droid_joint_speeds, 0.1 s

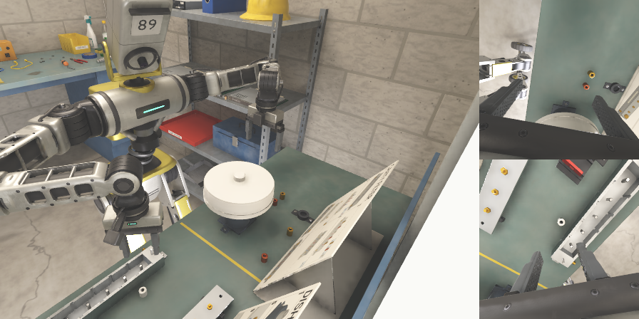R joints 92 63 -87 117 -87 93 95, 388 -256 133, 0 0 -100, -65 -76 0, 54. L joints 106 67 -90 125 104 -98 -31, 343 257 192, 0 0 -100, 100 1 0, 110. Torso joints 422. Base. Camera 824 -459 668, -53 65 -54, 76 65 4

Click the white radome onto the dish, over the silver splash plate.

[0.00, 0.00, 0.00, 0.00, 0.00, 0.00, 0.00, 0.51, -0.06, 0.31, 0.00, 0.07, -0.08, -0.02, -0.25, 0.00, 0.000, 0.000, 0.000, 0.00]
